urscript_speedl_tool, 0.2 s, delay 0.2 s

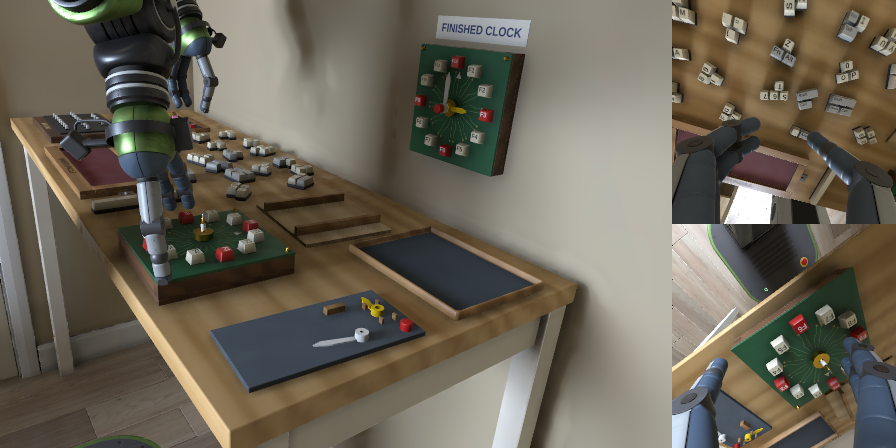R -175 242 561, 11 97 22, -14 -21 97, 126, tips 0 -72 146, 12 72 148, -12 71 148. L -268 174 1045, 1 100 0, 77 -1 -64, 50, tips 0 34 145, 12 -34 146, -12 -33 147. Base. Camera 1129, 2 37 93, 100 -6 0

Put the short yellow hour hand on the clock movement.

speedl(in_tool([-0.038, -0.014, 0.003, 0.04, -0.06, 0.28]), a=5) # right
rq_move(36) # right
set_thumb([0.000, 0.052, 0.000]) # right
set_index([0.000, -0.053, 0.000]) # right
set_middle([0.000, -0.049, 0.000]) # right
speedl(in_tool([0.000, 0.000, 0.000, 0.00, 0.00, 0.00]), a=5) # left
rq_move(154) # left
set_thumb([0.000, 0.000, 0.000]) # left
set_index([0.000, 0.000, 0.000]) # left
set_middle([0.000, 0.000, 0.000]) # left
set_base([0.000, 0.000, 0.00])
